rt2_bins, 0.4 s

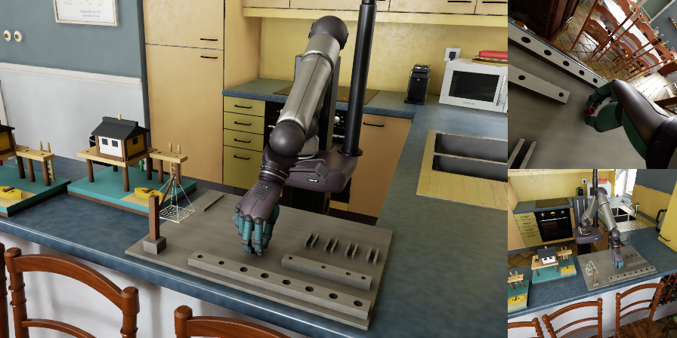R 620 110 27, 0 0 -100, 99 -16 0, 15, tips 15 32 124, 24 61 125, 6 63 125, -10 41 66, -21 39 60. Base. Camera 1315 393 496, -85 -37 -36, -41 91 3

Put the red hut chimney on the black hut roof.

0 128 128 128 128 128 128 255 128 131 128 128 125 128 128 126 128 128 128 128 128 128 128 128 128 128
